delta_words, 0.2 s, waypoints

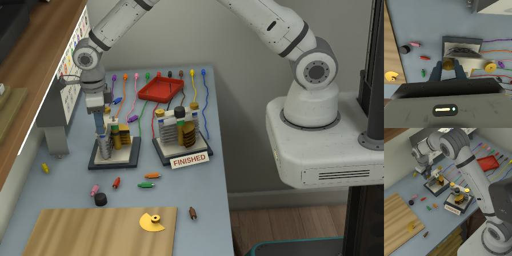R -311 789 1332, 0 100 1, -15 -1 99, 30. Base. Camera 924, -3 52 85, 100 6 0

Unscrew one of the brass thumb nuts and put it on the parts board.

R right 0 tipaway 0 close 28 B500500500
